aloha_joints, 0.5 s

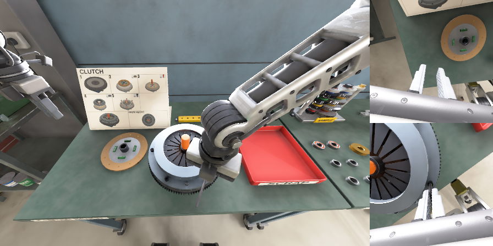R joints 123 17 -123 134 -79 53 129, 262 -62 138, 0 0 -100, -42 -91 0, 5. L joints 83 73 -68 95 -90 106 1, 419 419 232, -1 -1 -100, -34 -94 1, 24. Torso joints 464. Base. Head 0 45. Camera 121 0 489, 71 0 -71, 0 -100 0
[1.453, 1.273, -1.183, 1.649, -1.576, 1.852, 0.022, 0.22, 2.146, 0.297, -2.153, 2.337, -1.387, 0.928, 2.253, 0.05, 0.464, 0.000, 0.000, 0.000, 0.001, 0.786]

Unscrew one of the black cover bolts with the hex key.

[1.453, 1.273, -1.183, 1.649, -1.576, 1.853, 0.023, 0.22, 2.139, 0.302, -2.151, 2.341, -1.398, 0.935, 2.170, 0.00, 0.464, 0.000, 0.000, 0.000, 0.001, 0.786]
